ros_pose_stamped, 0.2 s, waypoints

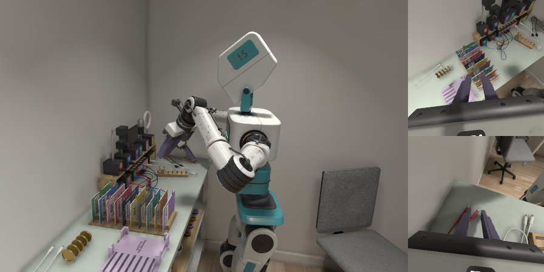R 321 -600 34, -57 -2 -82, -4 100 0, 30. L 408 213 370, 47 -33 -82, -57 -82 0, 30. Base. Camera 255 1263 767, 0 -96 -29, -100 -1 5
right_pose: {position: {x: 0.3205, y: -0.5996, z: 0.0344}, orientation: {x: 0.017, y: -0.954, z: 0.005, w: 0.300}}
right_gripper: {position: 0.0297}
left_pose: {position: {x: 0.4079, y: 0.2127, z: 0.3697}, orientation: {x: 0.910, y: -0.286, z: 0.287, w: 0.089}}
left_gripper: {position: 0.0301}
base: {forward: 0.0000, left: 0.0000, turn_left: 0.000}

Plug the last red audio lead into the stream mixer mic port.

right_pose: {position: {x: 0.3197, y: -0.6000, z: 0.0305}, orientation: {x: 0.015, y: -0.954, z: 0.005, w: 0.300}}
left_pose: {position: {x: 0.4079, y: 0.2126, z: 0.3697}, orientation: {x: 0.910, y: -0.286, z: 0.287, w: 0.089}}
